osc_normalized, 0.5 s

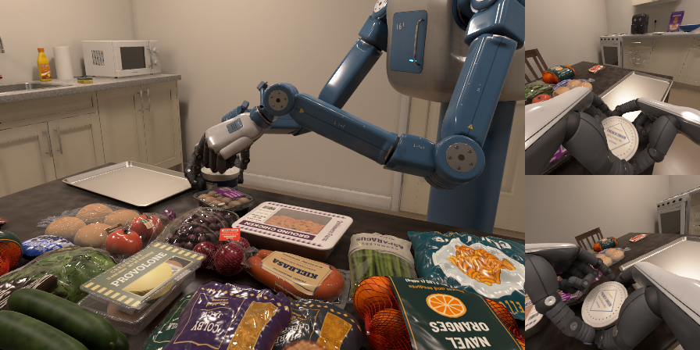R 805 82 807, -8 81 -59, 100 9 0, 90, tips 21 10 177, 33 122 178, 8 120 178, -14 61 79, -31 59 72. L 805 92 850, 5 -49 -87, -100 -9 -1, 78, tips 22 2 176, 22 -132 178, 9 -62 102, -14 -58 91, -31 -56 82. Camera 1001 1211 1195, -26 -91 -31, -96 28 0

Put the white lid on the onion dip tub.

[0.000, 0.000, 0.000, 0.000, 0.000, 0.000, -0.10, 0.000, 0.000, 0.000, 0.000, 0.000, 0.000, 0.000, 0.000, 0.000, 0.000, 0.000, 0.000, 0.000, 0.000, 0.000, 0.000, -0.005, 0.076, 0.143, 0.006, 0.004, -0.16, 0.000, 0.000, 0.000, 0.000, -0.007, 0.001, 0.000, 0.000, 0.000, 0.000, 0.000, 0.000, 0.000, 0.000, 0.000]
